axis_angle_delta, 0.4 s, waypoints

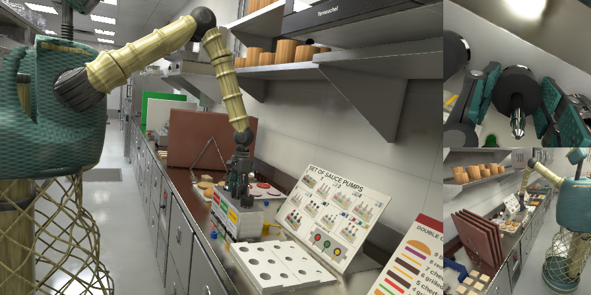R 655 -413 145, 1 0 -100, 5 100 0, 51. Base. Camera -78 -1327 544, 56 81 -19, 83 -55 11

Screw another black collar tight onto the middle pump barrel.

position: -0.1 -0.2 -0.1; rotation: -0.39 0.60 -0.70 0.7; gripper: 6.8
base: 0.0 0.0 0.0
